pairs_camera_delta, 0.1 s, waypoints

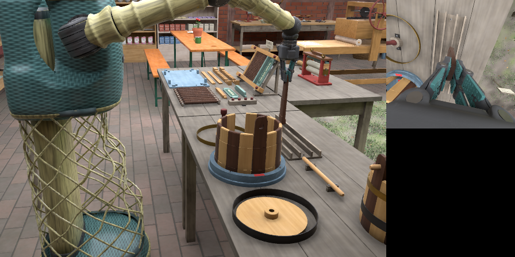R 435 -240 1713, 0 93 36, 100 -2 7, 11. Base. Camera 666, 1 -93 -36

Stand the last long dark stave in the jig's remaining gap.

position x=-54 y=+11 z=-53 rotation rx=+0.2 ry=+16.6 rz=+6.7 grip=-11
